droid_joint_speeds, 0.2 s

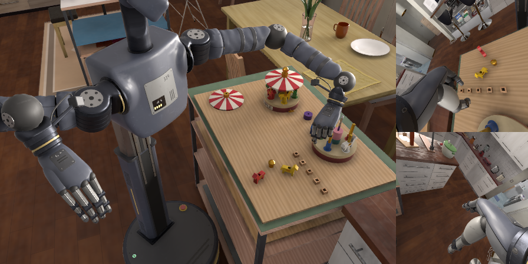R joints 68 124 -36 132 112 -71 20, 304 -408 1329, 0 0 -100, 100 0 0, 96, tips 15 -12 123, 21 106 124, 4 106 125, -13 107 122, -28 104 102. L joints 80 63 -96 70 130 -72 -100, 526 390 1037, 8 -1 -100, 7 100 0, 22, tips 15 -21 124, 15 -73 125, 7 -43 74, -10 -40 66, -21 -39 60. Torso joints 846. Base. Camera 796 -569 1903, -51 54 -67, 76 65 -5

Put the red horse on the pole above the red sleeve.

[0.00, 0.00, 0.01, 0.00, 0.00, 0.00, 0.00, 0.00, 0.000, 0.000, 0.000, 0.000, 0.000, 0.000, 0.000, 0.000, 0.000, 0.000, 0.000, 0.000, 0.000, 0.000, 0.000, -0.09, -0.05, 0.03, 0.39, -0.14, -0.12, -0.25, 0.77, 0.000, 0.000, 0.000, 0.000, 0.000, 0.000, 0.000, 0.000, 0.000, 0.000, 0.000, 0.000, 0.000, 0.000, 0.000, 0.000, 0.000, 0.000, 0.00]
